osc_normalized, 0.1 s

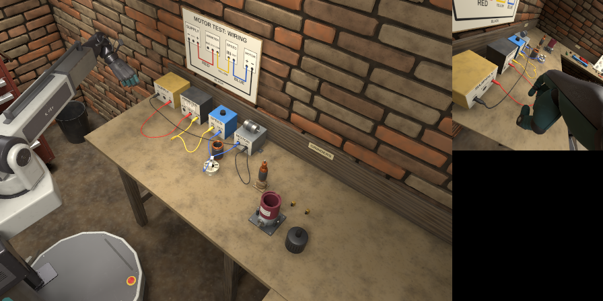R 662 214 1020, 19 1 -98, 2 -100 0, 8, tips 17 29 104, 18 67 105, 6 36 87, -9 31 78, -19 32 70. Base. Camera 16 -958 1957, 50 46 -74, 68 -73 1

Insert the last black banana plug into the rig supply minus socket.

[-0.014, -0.001, 0.016, 0.000, 0.000, 0.000, 0.83, 0.000, 0.000, 0.000, 0.000, 0.000, 0.000, 0.000, 0.000, 0.000, 0.000, 0.000, 0.000, 0.000, 0.000, 0.000, 0.000, 0.000, 0.000]
